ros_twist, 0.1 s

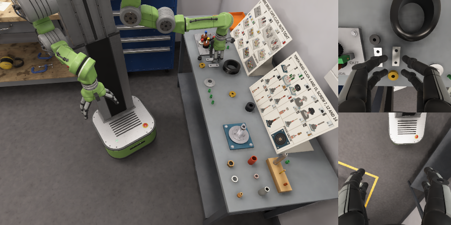R 331 -161 965, -1 0 -100, 0 100 0, 126, tips 18 -74 147, 18 74 147, -18 74 147, -18 -74 147. L 290 581 863, 0 0 -100, 89 -45 0, 30, tips 19 23 147, 18 -23 147, -18 -23 147, -18 23 147. Base. Camera 953 -222 1761, -45 32 -83, 55 83 2

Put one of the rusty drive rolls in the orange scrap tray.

right_twist: {linear: {x: 0.000, y: 0.000, z: 0.000}, angular: {x: 0.00, y: 0.00, z: 0.00}}
right_gripper: {position: 0.126}
right_thumb: {thumb_x: 0.000, thumb_y: 0.000, thumb_z: 0.000}
right_index: {index_x: 0.000, index_y: 0.000, index_z: 0.000}
right_middle: {middle_x: 0.000, middle_y: 0.000, middle_z: 0.000}
right_ring: {ring_x: 0.000, ring_y: 0.000, ring_z: 0.000}
left_twist: {linear: {x: -0.164, y: 0.050, z: 0.088}, angular: {x: -0.03, y: 0.02, z: 0.00}}
left_gripper: {position: 0.032}
left_thumb: {thumb_x: 0.000, thumb_y: 0.000, thumb_z: 0.000}
left_index: {index_x: 0.000, index_y: 0.000, index_z: 0.000}
left_middle: {middle_x: 0.000, middle_y: 0.000, middle_z: 0.000}
left_ring: {ring_x: 0.000, ring_y: 0.000, ring_z: 0.000}
cmd_vel: {linear: {x: 0.000, y: 0.000}, angular: {z: 0.00}}
